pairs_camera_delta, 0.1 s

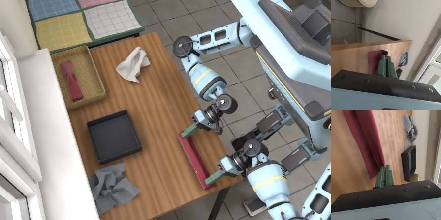R 81 100 1277, -75 59 31, -55 -28 -79, 2. L 162 265 1167, -75 59 31, -54 -28 -79, 2. Base. Camera 1148, 0 -56 -83

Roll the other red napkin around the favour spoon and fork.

R: position x=+5 y=+0 z=+4 rotation rx=-1.1 ry=-2.4 rz=+1.7 grip=+1 | L: position x=+5 y=+0 z=+4 rotation rx=-1.0 ry=-2.4 rz=+1.7 grip=+1 | base forward=+0 left=+0 turn_left=+0.0
